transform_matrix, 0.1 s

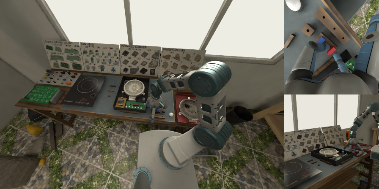R 374 95 55, -6 1 -100, 8 100 1, 23, tips 0 -21 158, 125 0 138, 0 21 157, -124 0 138. Base. Head 3 55. Camera 12 167 761, 57 3 -82, 5 -100 0
matrix: -0.995 0.078 -0.061 0.374 0.077 0.997 0.014 0.095 0.062 0.009 -0.998 0.055; gripper: 0.023; thumb: 0.000 -0.021 0.158; index: 0.125 0.000 0.138; middle: 0.000 0.021 0.157; ring: -0.124 0.000 0.138
base: 0.000 0.000 0.000
head: 0.054 0.961

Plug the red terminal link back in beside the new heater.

matrix: -0.995 0.078 -0.060 0.374 0.077 0.997 0.015 0.095 0.061 0.010 -0.998 0.055; gripper: 0.018; thumb: 0.000 -0.016 0.158; index: 0.124 0.000 0.138; middle: 0.000 0.017 0.157
head: 0.053 0.959
